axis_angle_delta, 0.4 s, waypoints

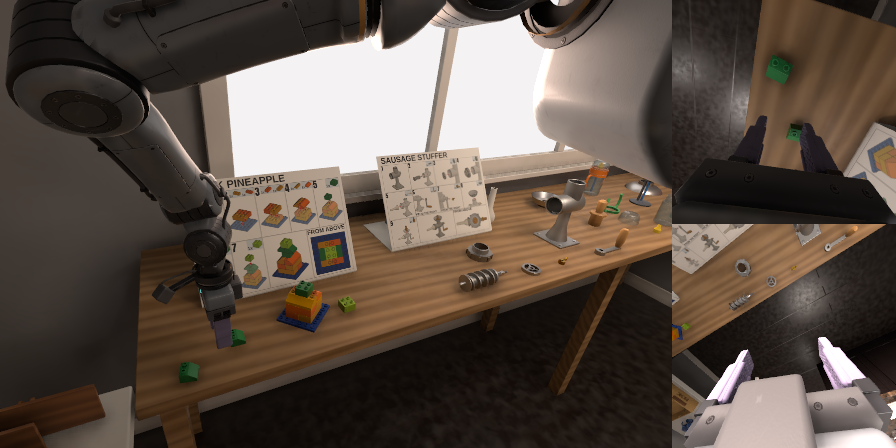R 428 -346 544, 0 0 -100, 0 -100 0, 94. L 252 538 67, 0 0 -100, 92 38 0, 47. Base. Camera -302 386 595, 88 -10 -46, -9 -99 5

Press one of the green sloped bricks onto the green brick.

right position: 0.0 0.0 0.0
left position: -4.2 5.6 -1.9; rotation: 0.02 -0.01 -1.00 14.8
base: 0.0 0.0 0.0
